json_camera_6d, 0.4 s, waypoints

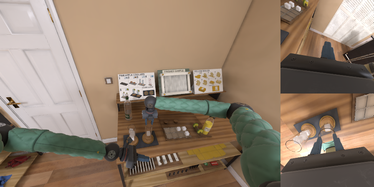R 70 237 751, 0 85 52, 100 -4 7, 36. L 40 383 546, 94 31 16, 9 22 -97, 0. Base. Camera 802, 0 -86 -52
{"right": {"position": [0.070, 0.237, 0.751], "rotation": [-0.077, -0.518, 0.852, 0.997, -0.036, 0.068], "gripper": 0.036}, "left": {"position": [0.040, 0.383, 0.546], "rotation": [0.334, -0.925, -0.182, 0.093, 0.224, -0.970], "gripper": 0.000}, "base": [0.000, 0.000, 0.000]}

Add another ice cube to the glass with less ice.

{"right": {"position": [0.128, 0.221, 0.761], "rotation": [-0.076, -0.518, 0.852, 0.997, -0.036, 0.067], "gripper": 0.044}, "left": {"position": [0.040, 0.383, 0.546], "rotation": [0.334, -0.925, -0.182, 0.094, 0.224, -0.970], "gripper": 0.000}, "base": [0.000, 0.000, 0.000]}
